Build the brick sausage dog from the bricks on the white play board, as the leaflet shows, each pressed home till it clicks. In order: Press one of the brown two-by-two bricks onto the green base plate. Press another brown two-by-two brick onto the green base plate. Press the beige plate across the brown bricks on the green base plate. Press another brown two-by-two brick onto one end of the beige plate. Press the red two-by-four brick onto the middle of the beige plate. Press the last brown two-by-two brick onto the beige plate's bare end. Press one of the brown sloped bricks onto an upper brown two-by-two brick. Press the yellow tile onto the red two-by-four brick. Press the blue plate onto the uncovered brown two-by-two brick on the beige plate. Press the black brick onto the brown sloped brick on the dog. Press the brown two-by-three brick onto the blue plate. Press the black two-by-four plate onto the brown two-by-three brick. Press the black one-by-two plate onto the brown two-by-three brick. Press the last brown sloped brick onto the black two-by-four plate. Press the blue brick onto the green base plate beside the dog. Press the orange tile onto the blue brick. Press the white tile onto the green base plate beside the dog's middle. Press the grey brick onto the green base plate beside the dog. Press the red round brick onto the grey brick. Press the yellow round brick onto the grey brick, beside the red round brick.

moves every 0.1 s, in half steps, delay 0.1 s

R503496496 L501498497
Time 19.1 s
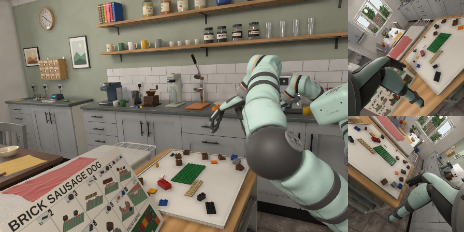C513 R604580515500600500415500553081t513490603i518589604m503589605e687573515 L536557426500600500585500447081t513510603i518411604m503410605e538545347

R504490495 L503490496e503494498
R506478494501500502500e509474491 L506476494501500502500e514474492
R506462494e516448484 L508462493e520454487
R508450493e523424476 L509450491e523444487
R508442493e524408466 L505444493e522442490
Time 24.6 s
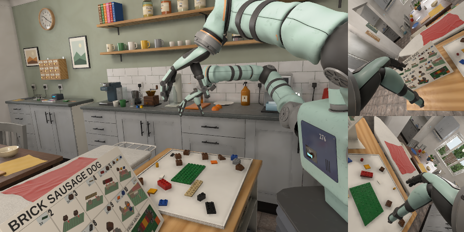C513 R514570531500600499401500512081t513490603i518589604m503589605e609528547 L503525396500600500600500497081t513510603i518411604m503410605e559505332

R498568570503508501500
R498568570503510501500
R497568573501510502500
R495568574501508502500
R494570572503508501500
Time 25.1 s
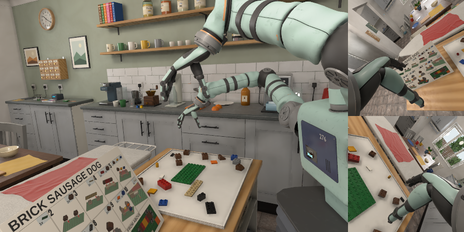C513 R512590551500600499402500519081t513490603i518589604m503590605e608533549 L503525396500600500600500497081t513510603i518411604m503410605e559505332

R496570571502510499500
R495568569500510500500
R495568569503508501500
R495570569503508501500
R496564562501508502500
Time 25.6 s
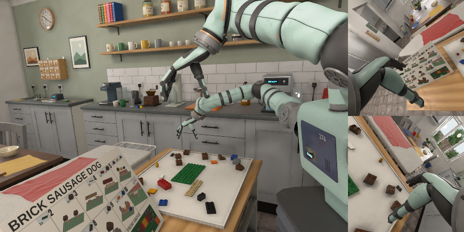C513 R510608568501600500404501526081t513490603i518589604m503590605e604545553 L503525396500600500600500497081t513510603i518411604m503410605e559505332

R499554551501506502500
R501538534503504501500
R501522518
R501508506503502501500
hold
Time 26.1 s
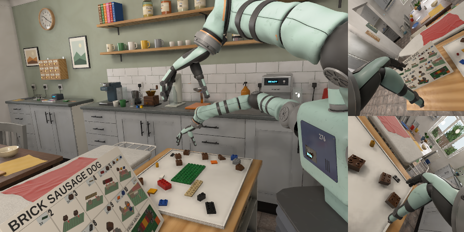C513 R509620579500600500405500530081t513490603i518589604m503590605e600558554 L503525396500600500600500497081t513510603i518411604m503410605e559505332

R502494499
hold
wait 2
R503494498
R503490498
hold
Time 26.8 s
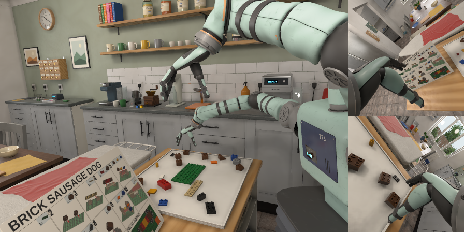C513 R509620579500600500405500530081t513490603i518589604m503590605e600558554 L503525396500600500600500497081t513510603i518411604m503410605e559505332

hold
hold
hold
Ri501500500
Rm501500500
Ri502500500m502500500
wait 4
Ri500499500
R503498496t500506501i500491501m500494500
Rt500511501i500486501m500488500
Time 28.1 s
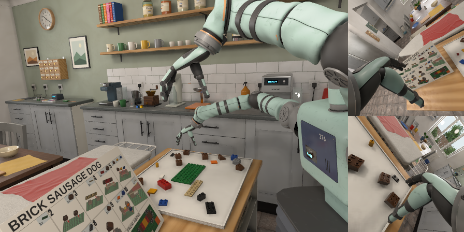C513 R509620579500600500405500530081t513491604i520586605m505588605e600558554 L503525396500600500600500497081t513510603i518411604m503410605e559505332

R502498499500502500500t500512501i500486501m500488500
R502500499t500512500i500489500m500488500
Rt500510500i500496500m500490500
R501500497t500505500i500496500m500495500
R501508497i500499500m500499500
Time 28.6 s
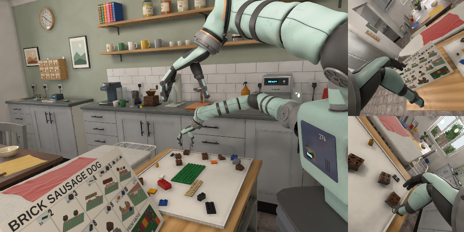C513 R509621579500600500405500531051t513507605i520571606m505571605e600559554 L503525396500600500600500497081t513510603i518411604m503410605e559505332

R502516499t500505500i500496500m500498500
R502522499t500501500i500499500
R503524498t500503500i500499500
R503522498t500509499i500496499m500495499
R503520496t500504500i500495500m500495500
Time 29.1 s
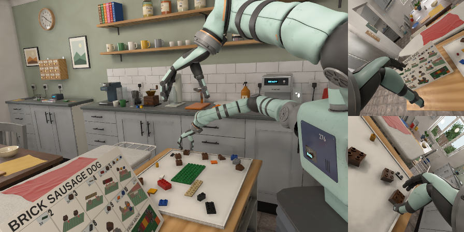C513 R508627579500600500405500531044t513511605i520568605m505569605e599563554 L503525396500600500600500497081t513510603i518411604m503410605e559505332

R503516496t500504500i500495500m500495500
R502508499t500503500i500495500m500496500
R502502499t500504500i500495500m500495500
Rt500504500i500495500m500495500
Rt500504500i500495500m500495500
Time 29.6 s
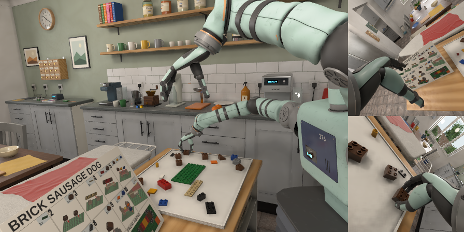C513 R508630579500600500405500531031t513517604i520560605m505561605e599565554 L503525396500600500600500497081t513510603i518411604m503410605e559505332

Rt500499500i501500500m500495500
Rt500501500i500499500m500499500
Rt500508498i500496499m500498499
Rt501516496i499493498m500496498
Rt501518496i499492498m500494498
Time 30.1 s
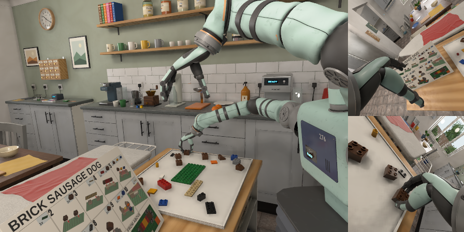C513 R508630579500600500405500531028t513519604i520558605m505559605e599565554 L503525396500600500600500497081t513510603i518411604m503410605e559505332

R503494498t501516496
R503484496i499491498m500492497
R503474489
R507468467500502500500
R512468439500506500500
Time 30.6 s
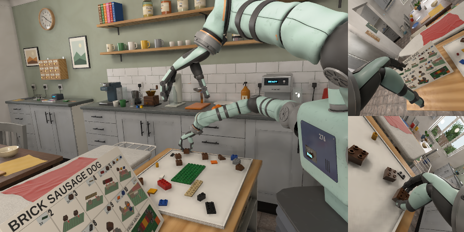C513 R509627577500600500405500532027t513519604i520558605m506559605e599563554 L503525396500600500600500497081t513510603i518411604m503410605e559505332

R515474416500508500500
R518480401498508501500
R520486395498508501500
R518490396498508501500
R517494395498508501500
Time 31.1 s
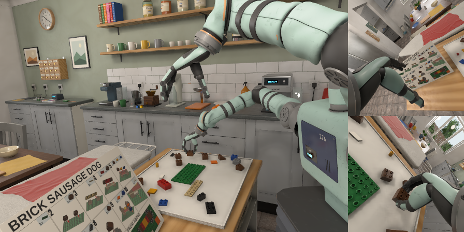C513 R513622550499600500408499539027t513519604i520558605m506559605e603551554 L503525396500600500600500497081t513510603i518411604m503410605e559505332

R518498396499508498500
R516500406499508498500
R514502422498506501500t502516496m499493498
R510506444498504501500
R507506467
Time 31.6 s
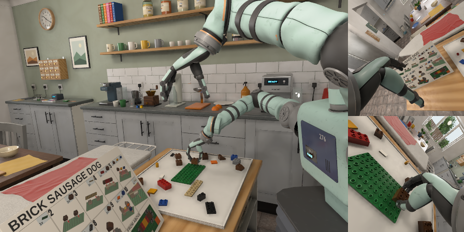C513 R517624528499600500411499545027t513519604i520558605m505559605e600558554 L503525396500600500600500497081t513510603i518411604m503410605e559505332

R505502484
hold
hold
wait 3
R502500499
hold
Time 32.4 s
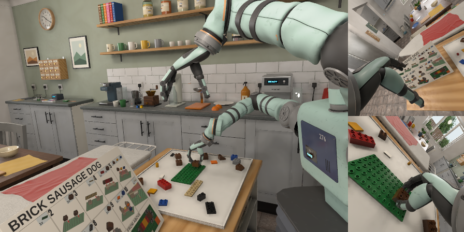C513 R517624526500600500411500545027t513519604i520558605m505559605e599560554 L503525396500600500600500497081t513510603i518411604m503410605e559505332

R503498498
hold
hold
R501500497500502500500
R501504497500504500500
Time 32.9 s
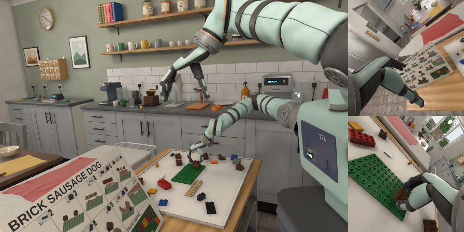C513 R517625526500600500411500545027t513519604i520558605m505559605e599560554 L503525396500600500600500497081t513510603i518411604m503410605e559505332

R501506497
R502508499503502501500
R502508499
R502504499
R502500499
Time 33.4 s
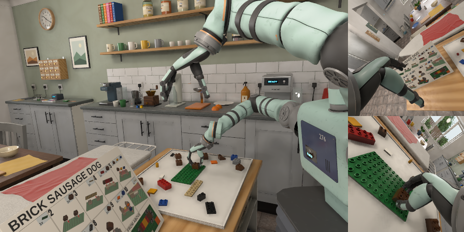C513 R517628526499600500412499547027t513519604i520558605m505559605e599563554 L503525396500600500600500497081t513510603i518411604m503410605e559505332

R499498498
R501498497
R503498496
R505498497
hold
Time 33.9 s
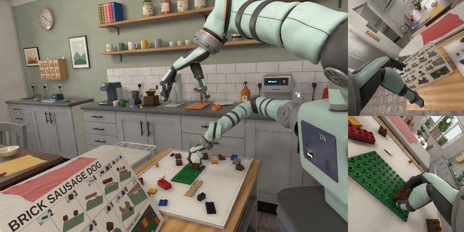C513 R517628526499600500412499547027t513519604i520558605m505559605e599563554 L503525396500600500600500497081t513510603i518411604m503410605e559505332

R504498500
R504498503
R502498499
hold
R501504497
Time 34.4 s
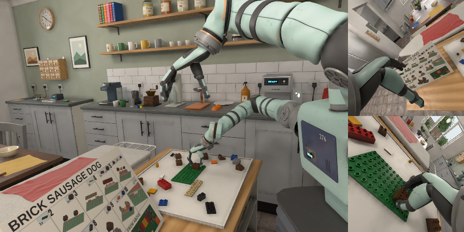C513 R517628526499600501412499547027t513519604i520558605m505559605e599563554 L503525396500600500600500497081t513510603i518411604m503410605e559505332

R501510497
R502514499
R502516499
Rt503516496
hold
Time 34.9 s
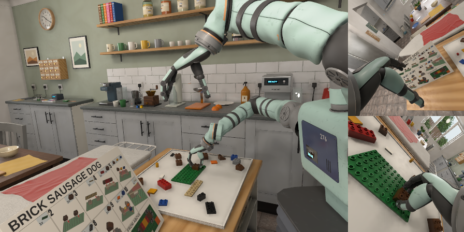C513 R517630526499600501412499547027t512519604i520558605m505559605e598565554 L504525396500600500600500497081t513510603i518411604m503410605e559505332

R502510499
hold
R502508499t502512498i499494499m500495499
R502500499t501504500i500498500m500498500
R502494499t500499500i500501500m500501500
Rt500499500i500501500m500501500
